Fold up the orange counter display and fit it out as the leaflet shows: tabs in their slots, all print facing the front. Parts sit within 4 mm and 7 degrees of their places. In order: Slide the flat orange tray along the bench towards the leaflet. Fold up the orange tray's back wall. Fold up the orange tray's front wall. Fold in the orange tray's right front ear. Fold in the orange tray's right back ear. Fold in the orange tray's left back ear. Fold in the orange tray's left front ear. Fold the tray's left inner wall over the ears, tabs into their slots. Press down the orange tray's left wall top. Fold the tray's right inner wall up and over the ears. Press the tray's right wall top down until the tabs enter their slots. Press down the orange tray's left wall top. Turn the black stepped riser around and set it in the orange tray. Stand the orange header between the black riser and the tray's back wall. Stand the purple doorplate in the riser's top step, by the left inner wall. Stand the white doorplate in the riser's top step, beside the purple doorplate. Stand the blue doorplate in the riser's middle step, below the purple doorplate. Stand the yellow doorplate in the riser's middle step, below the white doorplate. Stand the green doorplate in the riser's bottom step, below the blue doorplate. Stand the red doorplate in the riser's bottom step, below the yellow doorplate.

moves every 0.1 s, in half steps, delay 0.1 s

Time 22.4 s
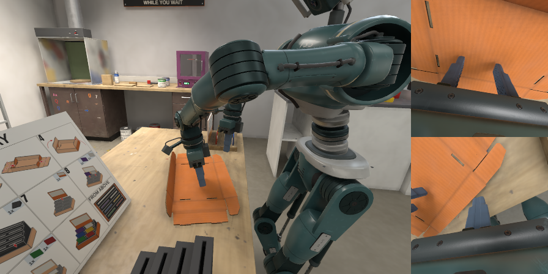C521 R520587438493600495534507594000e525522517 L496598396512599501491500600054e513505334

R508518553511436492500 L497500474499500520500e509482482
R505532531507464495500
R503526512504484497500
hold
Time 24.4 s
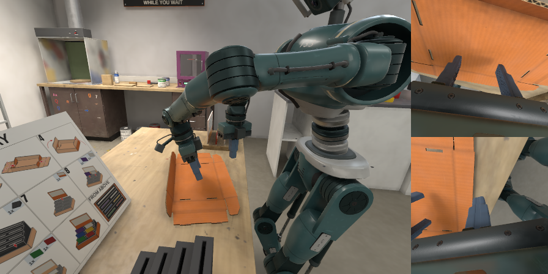C521 R524587416500600500596500527000e519533491 L493594405534594504489500599064e509509346

R504550478500530500500
R503550493
R502532501
hold
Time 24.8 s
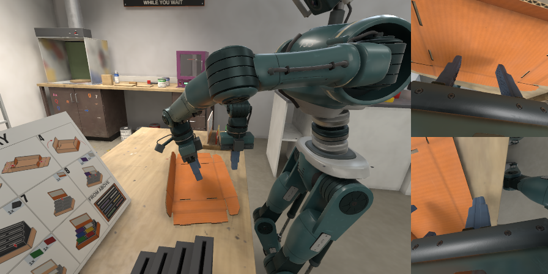C521 R525596412501600501600499509000e521538488 L493594405534594504489500599064e509509346

hold
hold
R498514499 L500518500
R498528499 L500534500
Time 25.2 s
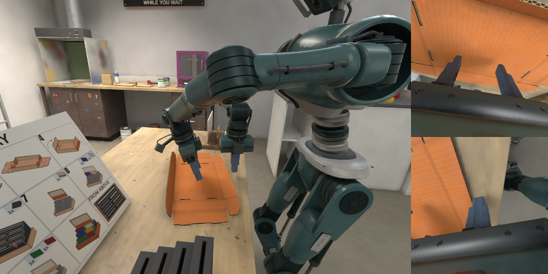C521 R525598413500600500600500509000e521538488 L493596405534594504489500599064e509510346

R501534498 L500542500
R498528499 L500536500
R489516499 L502522501
R479508498 L504520500
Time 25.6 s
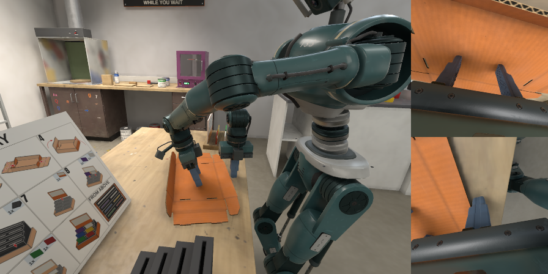C521 R525602412500600500600500509000e522540488 L493600405533594504489500599064e509513348

R470508497 L506520501
R463506498 L511520501
R470496499
R471482499500502504500
